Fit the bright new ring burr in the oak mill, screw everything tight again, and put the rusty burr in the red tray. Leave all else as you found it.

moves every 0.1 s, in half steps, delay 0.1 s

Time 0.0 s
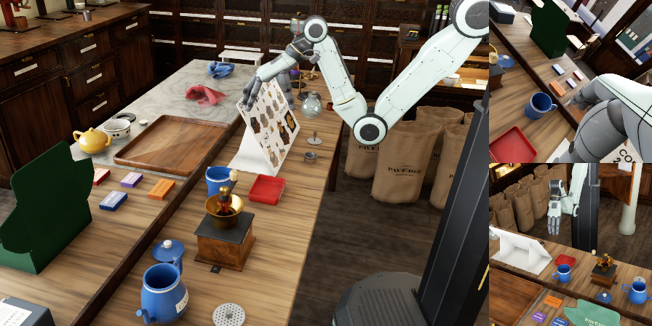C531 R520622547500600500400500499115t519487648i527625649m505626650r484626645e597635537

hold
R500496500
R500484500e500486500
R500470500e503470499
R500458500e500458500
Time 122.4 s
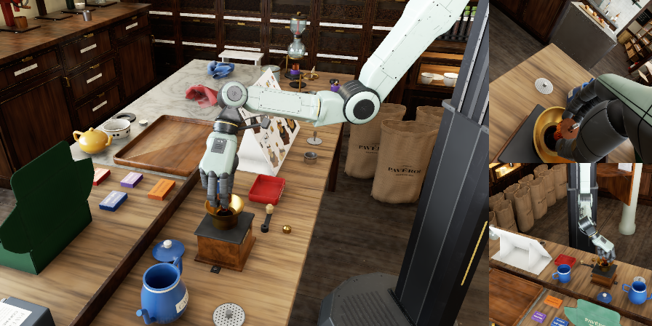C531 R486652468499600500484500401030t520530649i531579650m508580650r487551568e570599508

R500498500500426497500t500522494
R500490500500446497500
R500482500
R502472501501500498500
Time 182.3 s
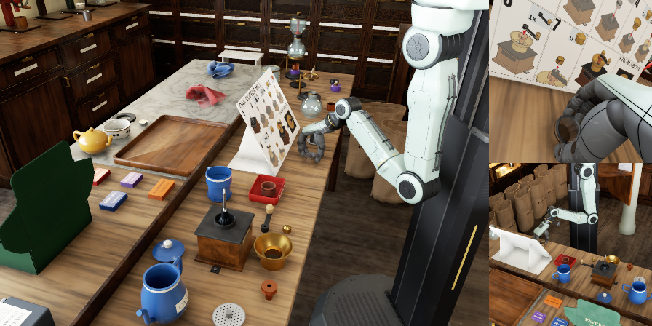C531 R564692591500600500435500576045t519523649i531589650m508587650r487548580e629667503

R500494500500502500500t501514497i499493499m500494498r500500496
R500490500500504500500t501515497i499493499m500493498
R499484502t501515497i499492499m500492498r500500496
R500484500i499491499m500491498
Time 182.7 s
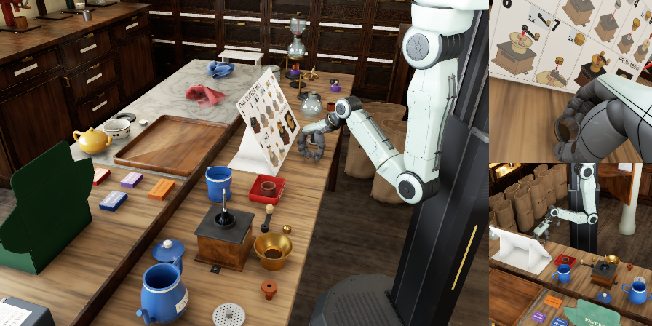C531 R564690591500600500437500577043t520525648i531588650m508587650r487548576e629667504

R500490500r500500497
R500494500m500492498r500501497
hold
Rt500515497r500501497
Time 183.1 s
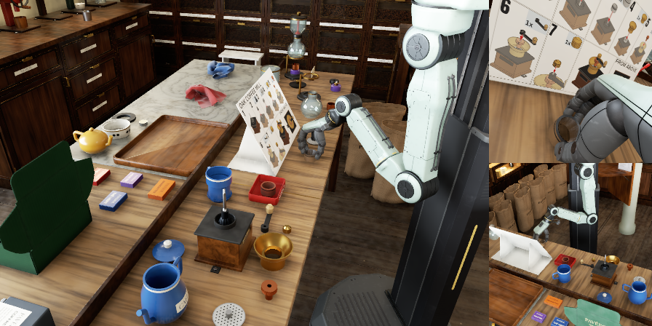C531 R564688591500600500437500577043t520525649i531587650m508586650r487549572e628667504

hold
R500494500r500501497
R500484500e500486500
R500472500e501470498
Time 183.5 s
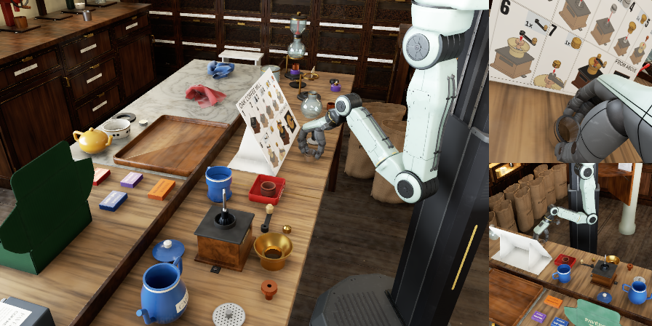C531 R564687591500600500437500577043t519525649i531587650m508587650r487550568e628666505

R500462500i499493498r500502499e501460498
R501454498e499458502
R500446500e497458505
R500448500e497458505
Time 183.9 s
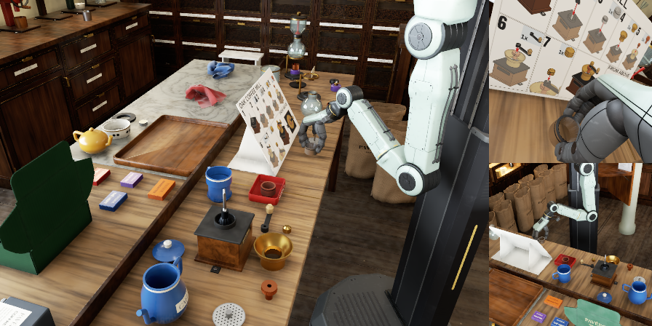C531 R564677591500600500437500577043t519525649i531587650m508587650r487552567e628657505

R500456500e499458502
R500458500e500458500
R501458498e500458500
R501458498e500460500
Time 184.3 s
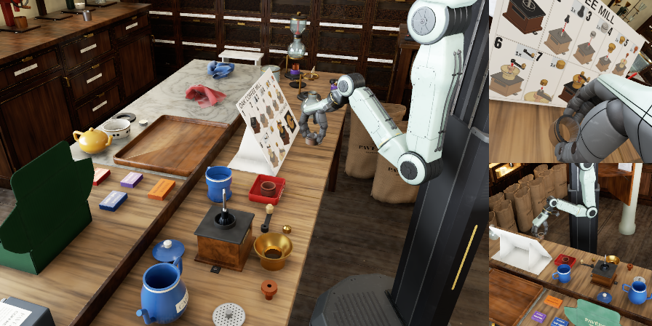C531 R564669591500600500437500577043t519525649i531587650m508587650r487552567e628648505

R500460500e500460500
R500458500e500460500
R500458500e499460502
R500460500e500460500
